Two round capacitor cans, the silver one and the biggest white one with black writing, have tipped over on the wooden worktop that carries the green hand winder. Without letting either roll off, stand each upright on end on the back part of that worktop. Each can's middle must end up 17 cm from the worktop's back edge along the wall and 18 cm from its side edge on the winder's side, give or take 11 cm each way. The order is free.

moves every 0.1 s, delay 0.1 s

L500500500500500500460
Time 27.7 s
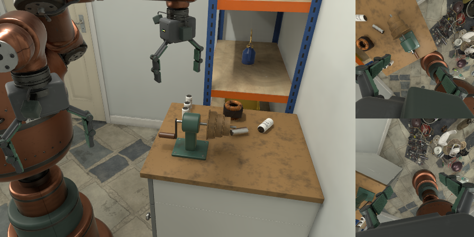C532 R432596367500600500416500445138e349536341 L500586454500600500416500445138e426515408

L505504503499498500460
L513510508499494499460
L525516514497489499460
L536521520496484498460
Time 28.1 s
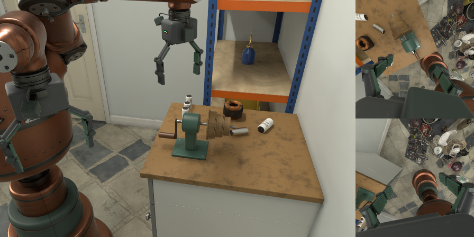C532 R432596367500600500416500445138e349536341 L502588455500600499418500442123e428516409

L542523525495481497460e549507517
L544523527495479496460e549508520
L542522526495478496460e546508521
L541522524495478496460
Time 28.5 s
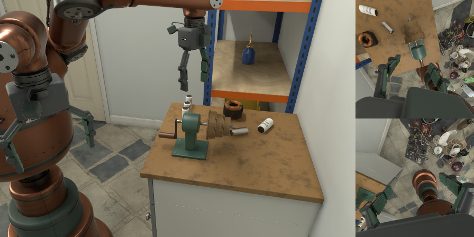C532 R432597367500600500416500445138e349536341 L516596463503600494433498426087e443518413

R499499500 L541523523494478496461
L540525523494478496500
L539526522495477496500
L537527520495477496500e533517519
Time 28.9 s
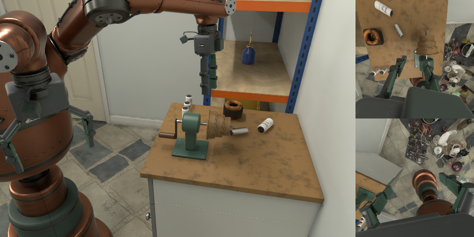C532 R432596367500600500416500445138e349536341 L530604471509599489453495412050e458522420

L536529518495478497500e531518519
L536531517495478496500e530519519
L535534516495478496500e528522517
L534536515495478496500e526523516
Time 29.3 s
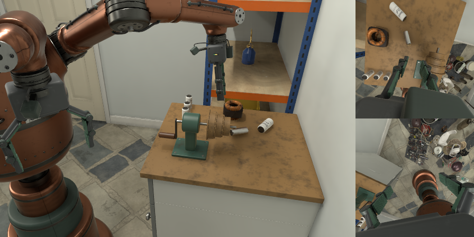C532 R432596367500600500416500445138e349536341 L542614477515598487477491403043e469529427

L532539513495478496500e524526514
L532541511495477496500e522527513
L529543508495478496500
L525543506496480497500
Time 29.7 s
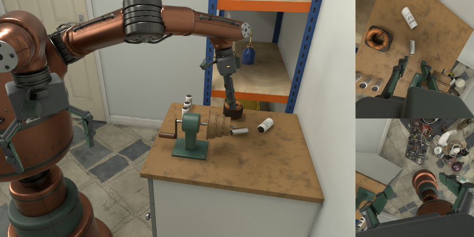C532 R432596367500600500416500445138e349536341 L553627481522597486502485401043e478537432

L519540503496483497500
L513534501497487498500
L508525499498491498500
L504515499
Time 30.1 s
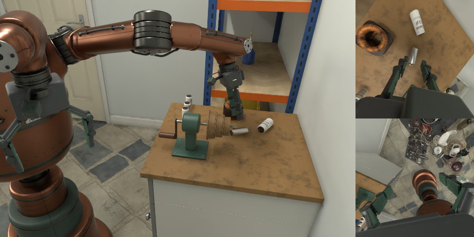C532 R432596367500600500416500445138e349536341 L560640483527595487520481404043e483547434

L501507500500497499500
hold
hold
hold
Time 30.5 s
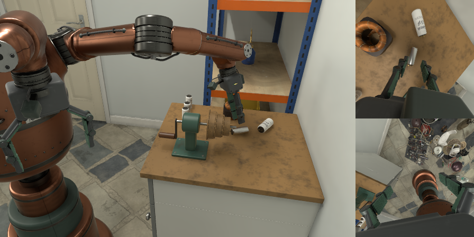C532 R432596367500600500416500445138e349536341 L561642482528595487524480405043e484549434

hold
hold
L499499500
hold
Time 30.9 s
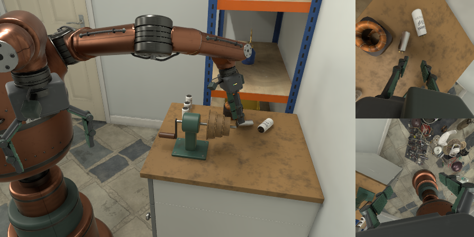C532 R432596367500600500416500445138e349536341 L561642482528595487524480405043e484549434

hold
L501504506501500498500
L504510512504501496500e502505501
L505514519507501493500
L506516522510501490500
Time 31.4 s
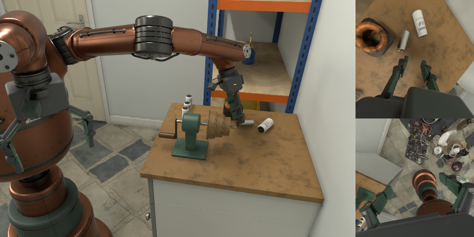C532 R432596367500600500416500445138e349536341 L561644484529595489523481405043e484550434

L506518520511501488500
L507520517511501487500
L508521512510501488500
L508522509508500490500
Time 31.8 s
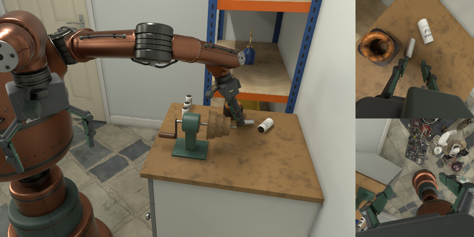C532 R432596367500600500416500445138e349536341 L563650490541591498520489403043e483554432

L506519505505500493500e500512497
L505519501e503511502
L504515499
hold
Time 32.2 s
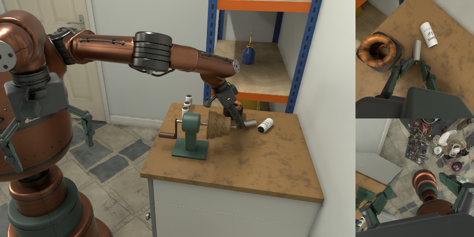C532 R432596367500600500416500445138e349536341 L565656493549587505519495402041e483559430

hold
hold
hold
L501500500
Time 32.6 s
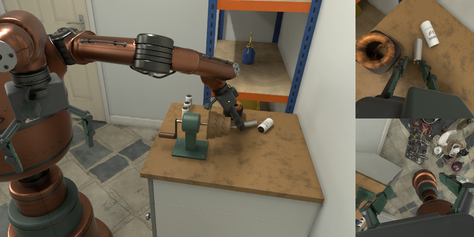C532 R432596367500600500416500445138e349536341 L566657493550587505519495402043e483560430

hold
hold
hold
hold
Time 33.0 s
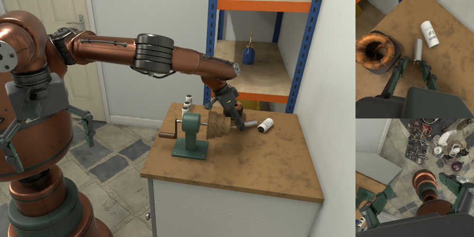C532 R432596367500600500416500445138e349536341 L566657493549587505519495402043e483560430

L500500500500500499500
hold
hold
hold
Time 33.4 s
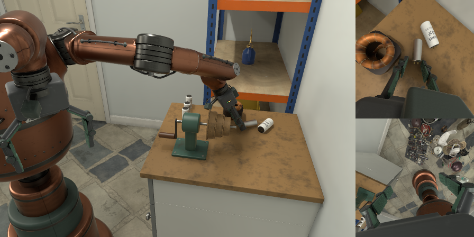C532 R432596367500600500416500445138e349536341 L566657493550587505519495402043e483560430

L505499499500496504500
L510497499501492507500
L516497500502490508500
L519498502502491507500
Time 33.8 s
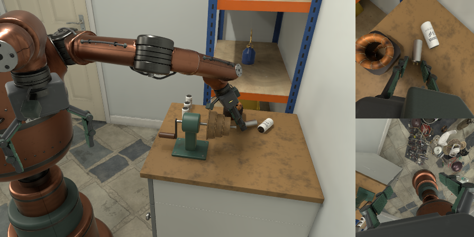C532 R432596367500600500416500445138e349536341 L567657493547588507522496403043e483561430

L519501504502493505500
L518502505501496503500
L515503505
L511503504
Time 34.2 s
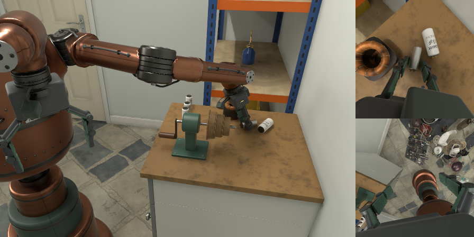C532 R432596367500600500416500445138e349536341 L574657493539591512531500405043e485568432

L506502502
hold
L501501500500500500500
hold
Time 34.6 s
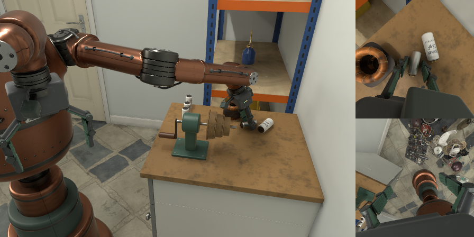C532 R432596367500600500416500445138e349536341 L576658494539591513531500405043e486570434

hold
hold
L500501500500500500490
L500501500500500500490
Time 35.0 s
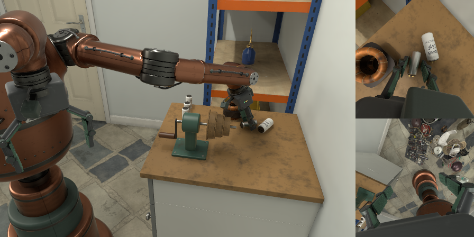C532 R432596367500600500416500445138e349536341 L576658494539591513532500405043e487570434

L500501500500500500490
L499501501500500500460
hold
hold
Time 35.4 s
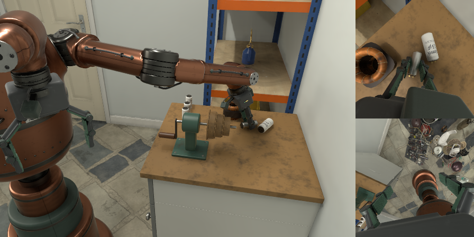C532 R432596367500600500416500445138e349536341 L577658494539591513531500405029e487570434

hold
hold
hold
hold
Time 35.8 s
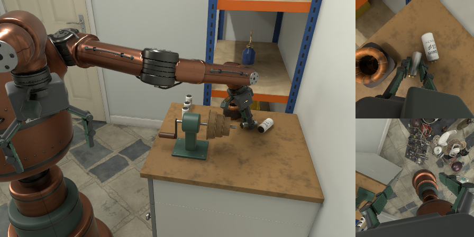C532 R432596367500600500416500445138e349536341 L577658494539591513532500405028e487570434

L499497500502502501500
L499491499504504503500
L499483496507509505500
L500477491510513507500e496496493
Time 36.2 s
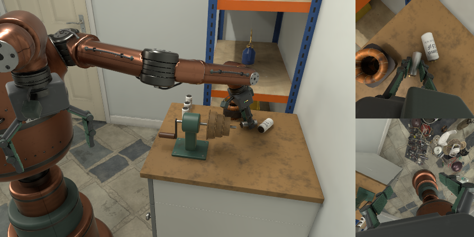C532 R432596367500600500416500445138e349536341 L576657494537592514529503404028e486571434

L500475488512515509500e494497491
L501476485513516510500
L501478485514517510500
L501481483514518510500
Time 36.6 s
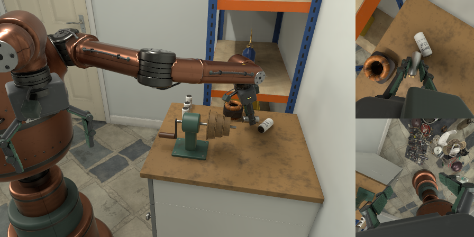C532 R432596367500600500416500445138e349536341 L577649490531593520511518402028e485570431

L501483482514518510500
L501485481514517510500
L502487480514517510500
L502489481514517509500
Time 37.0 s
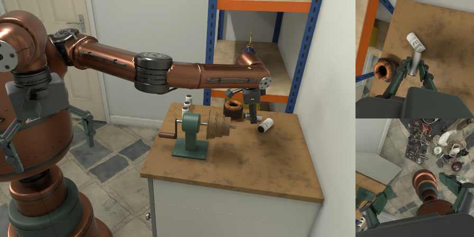C532 R432596367500600500416500445138e349536341 L577643484525592530488533406028e482572428

L502489481513518509500
L501491480513518509500e494506492
L501491480514518509500
L501493479514518509500
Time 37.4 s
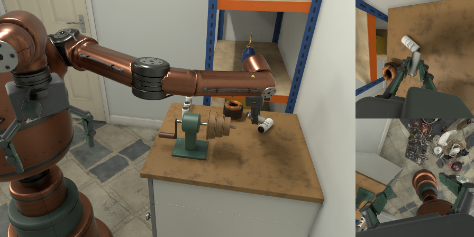C532 R432596367500600500416500445138e349536341 L578640478522589539466545417028e480575425

L501494480514518509500
L500495480514517509500
L500495480514517509500
L500496480514517509500
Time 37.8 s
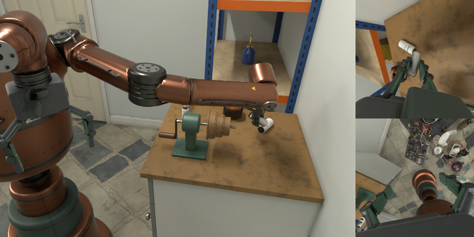C532 R432596367500600500416500445138e349536341 L578638471522584549445552434028e478579423

L500498479514518509500
L500498479514518509500
L500498480514518509500
L500500480514517509500e490510493
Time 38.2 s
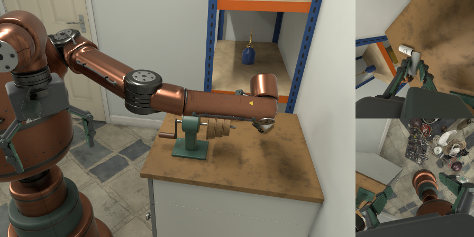C532 R432596367500600500416500445138e349536341 L578637464524578557429555456028e475583420

L500500480515517509500
L500501479515518509500
L499501479515518508500
L499502480514518508500
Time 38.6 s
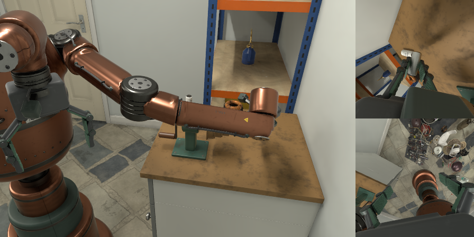C532 R432596367500600500416500445138e349536341 L578638457529570565416552481028e472587418

L499503480514517508500
L499504481514517509500
L499505481515517509500
L499505481515517508500
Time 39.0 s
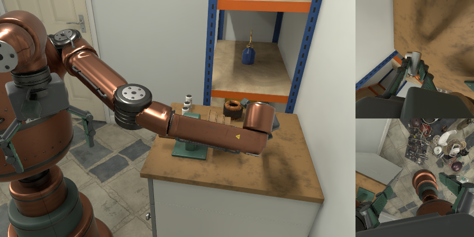C532 R432596367500600500416500445138e349536341 L578639451536563569410544506028e468592415

L499506481515517508500
L499506481515517508500
L499508482515517509500
L499509482515518509500
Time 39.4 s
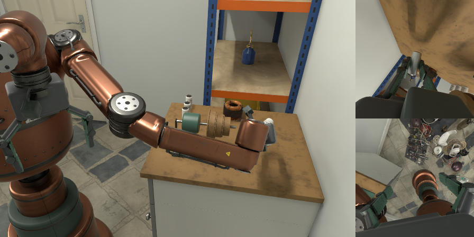C532 R432596367500600500416500445138e349536341 L578641444544554572410532531028e464598413

L499510484515517508500
L498511484515517508500
L499511486515516508500
L499513489514515508500
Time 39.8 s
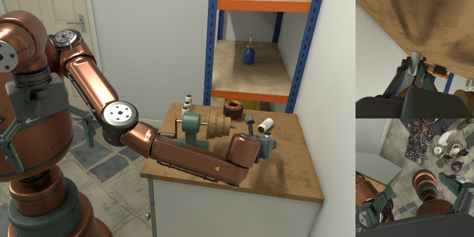C532 R432596367500600500416500445138e349536341 L578644439553547571416516552028e458604412

L499513492512513506500
L500511495509510505500e489518503
L499508497506507503500
L500504499
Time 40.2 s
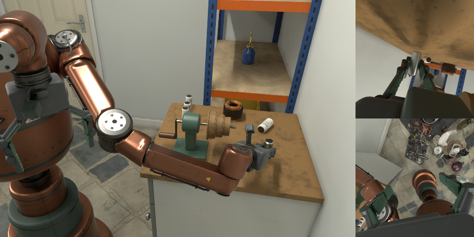C532 R432596367500600500416500445138e349536341 L578649436560542568424502565028e454610412

hold
hold
hold
L499507500
L499514501501500500500
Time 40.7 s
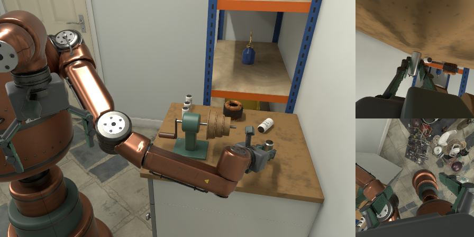C532 R432596367500600500416500445138e349536341 L578650436561541568425500567028e453613412

L499516501
L499513501
hold
hold
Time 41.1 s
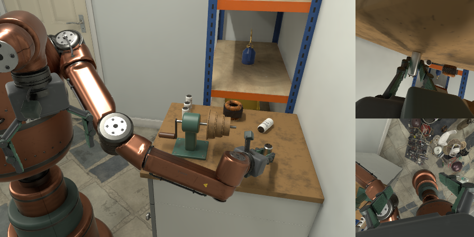C532 R432596367500600500416500445138e349536341 L577654436561540568425500567028e454615414

L499502500
L500502500
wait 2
L500502500499500501520
hold
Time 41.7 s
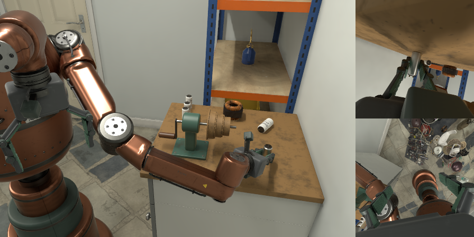C532 R432596367500600500416500445138e349536341 L577654436561540568425500567028e454615415

hold
hold
hold
hold
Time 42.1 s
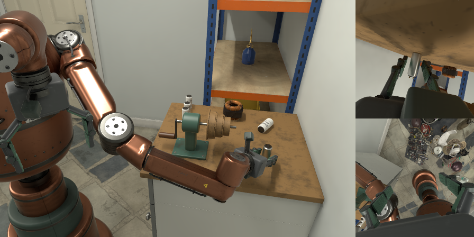C532 R432596367500600500416500445138e349536341 L577655436561541568425500567048e454615414

L497494498
L493483493499500501500
L489467489497500502500
L487452487494500504500
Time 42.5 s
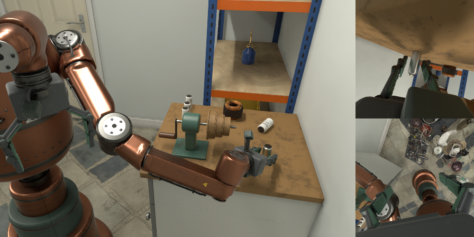C532 R432596367500600500416500445138e349536341 L576652435561542568426500567048e453614413

L492447496491500507500e493452474
L503449513488499510500e508442482
L515460532486499511500e523441494
L523473547486499511500e535447506
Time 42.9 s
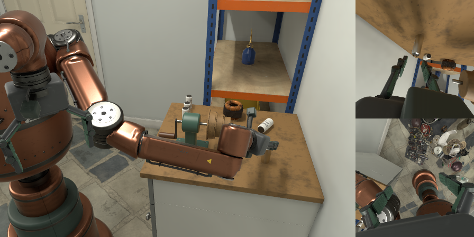C532 R432596367500600500416500445138e349536341 L575635435557553563425501567048e450601405

L526485556487500511500
L526493559488501510500
L523499561489501509500
L521504562490501509500
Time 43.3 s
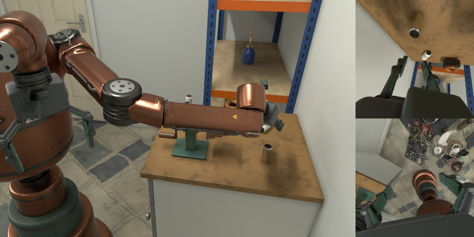C532 R432596367500600500416500445138e349536341 L584631453549569554425501566048e462585409

L519508562490501509500e543473538
L517512562490501509500e541476542
L514516559491501509500e537481544
L510520554491501508500
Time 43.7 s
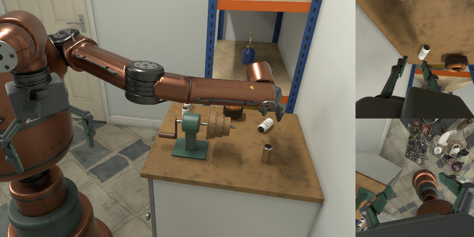C532 R432596367500600500416500445138e349536341 L590634473541579545426501567048e477576421

L507522544492501507500
L504522533493501506500
L503518521
L501512511497500502500
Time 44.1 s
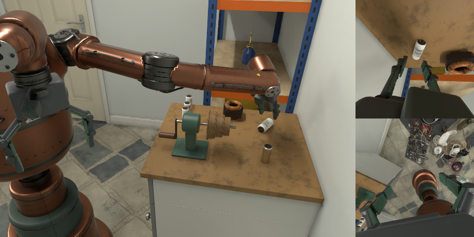C532 R432596367500600500416500445138e349536341 L593641488534586538426500568048e487574434

L500506504499500501500
hold
hold
hold
L502511503
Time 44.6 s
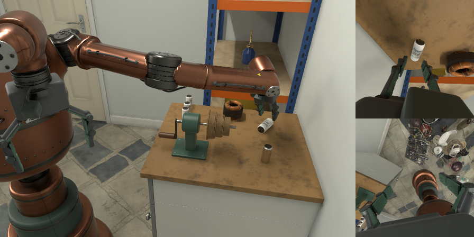C532 R432596367500600500416500445138e349536341 L593644489533587536426500568048e489575438

L504522506
L506532508
L506533508500500499500
L505528506
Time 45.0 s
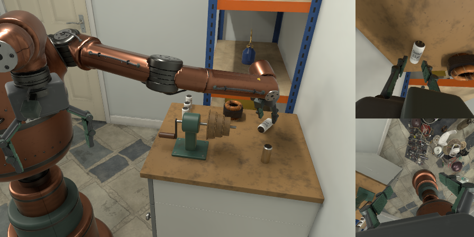C532 R432596367500600500416500445138e349536341 L594649491533587537426500568048e490579441

L503521504500500499500
L501512502
L500506502
hold
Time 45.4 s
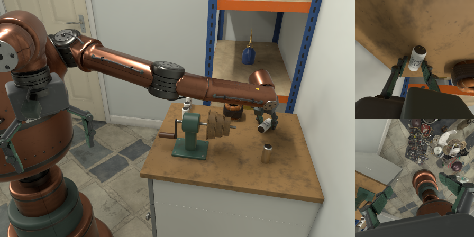C532 R432596367500600500416500445138e349536341 L596657492534587537426500567048e491585444

hold
L500500500500500500460
L500500500500500500490
L500500500500500500490
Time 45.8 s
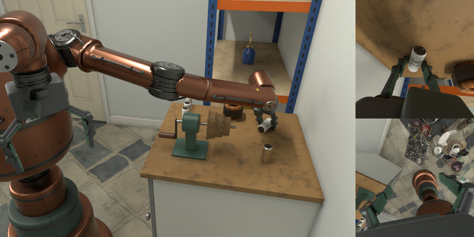C532 R432596367500600500416500445138e349536341 L596658493534587537426500568046e491586444

L500500500500500500460
L499500500500500500490
L499500500500500500465
hold
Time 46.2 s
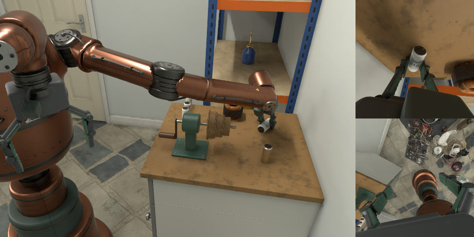C532 R432596367500600500416500445138e349536341 L596658493534587537426500568034e491586444

hold
L500500500
hold
L500499500
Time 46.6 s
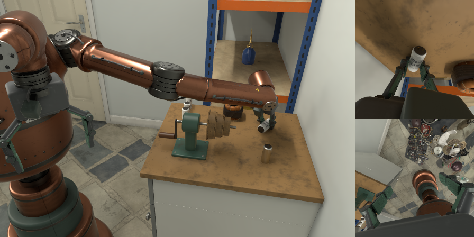C532 R432596367500600500416500445138e349536341 L596658493534587537426500568033e491586444

L499495498496497500500
L497491496492495501500
L494486492487491501500
L491483488483489502500e505479507
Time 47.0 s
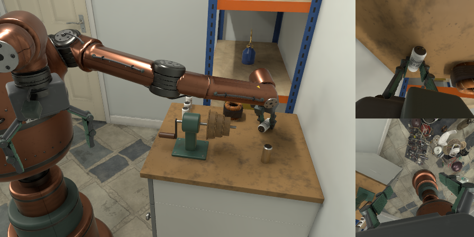C532 R432596367500600500416500445138e349536341 L595656492532589533424503565033e491584444

L488483486481487502500e505479506
L488485484480486502500
L487488483480486502500
L487489483479486502500
